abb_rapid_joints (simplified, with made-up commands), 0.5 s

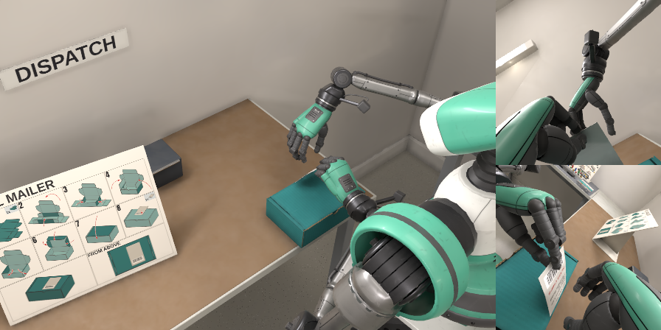R joints 64 37 -58 86 93 -77 -49, 499 -81 145, -1 0 -100, 2 100 0, 40, tips 15 20 124, 21 74 125, 4 76 126, -12 75 122, -28 77 109. L joints 19 23 -70 118 110 64 -93, 426 -57 165, 85 -20 -49, -50 1 -87, 0, tips 17 -46 121, 16 -55 126, 7 -45 62, -10 -43 56, -22 -42 51. Torso joints 327. Base. Camera -209 762 1137, 54 -48 -69, -65 -76 1
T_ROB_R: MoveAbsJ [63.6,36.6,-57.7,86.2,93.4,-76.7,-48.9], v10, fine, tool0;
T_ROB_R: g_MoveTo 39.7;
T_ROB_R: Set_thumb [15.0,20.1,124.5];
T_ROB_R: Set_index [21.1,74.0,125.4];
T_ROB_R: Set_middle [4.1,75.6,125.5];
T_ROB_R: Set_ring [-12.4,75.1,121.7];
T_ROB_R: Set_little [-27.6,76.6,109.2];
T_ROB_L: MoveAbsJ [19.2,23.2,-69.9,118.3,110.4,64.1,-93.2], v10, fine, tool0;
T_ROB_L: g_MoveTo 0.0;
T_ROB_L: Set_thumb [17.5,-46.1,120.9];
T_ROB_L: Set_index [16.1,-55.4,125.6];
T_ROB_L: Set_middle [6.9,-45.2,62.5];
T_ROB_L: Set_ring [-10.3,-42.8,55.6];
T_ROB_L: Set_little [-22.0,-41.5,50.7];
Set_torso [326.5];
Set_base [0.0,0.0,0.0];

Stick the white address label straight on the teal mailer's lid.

T_ROB_R: MoveAbsJ [62.6,37.0,-59.5,88.5,92.7,-74.2,-47.3], v40, fine, tool0;
T_ROB_R: g_MoveTo 40.0;
T_ROB_R: Set_thumb [15.0,19.1,124.5];
T_ROB_R: Set_index [21.1,73.7,125.5];
T_ROB_R: Set_middle [4.1,74.8,125.7];
T_ROB_R: Set_ring [-12.4,74.9,121.7];
T_ROB_R: Set_little [-27.5,76.1,109.4];
T_ROB_L: MoveAbsJ [16.0,24.5,-73.4,116.1,102.2,65.8,-86.9], v80, fine, tool0;
T_ROB_L: Set_thumb [18.4,-55.1,117.0];
T_ROB_L: Set_index [17.7,-44.6,121.8];
T_ROB_L: Set_ring [-10.6,-43.1,55.5];
T_ROB_L: Set_little [-21.3,-40.7,51.2];
Set_torso [327.5];
Set_base [-0.1,0.0,0.0];
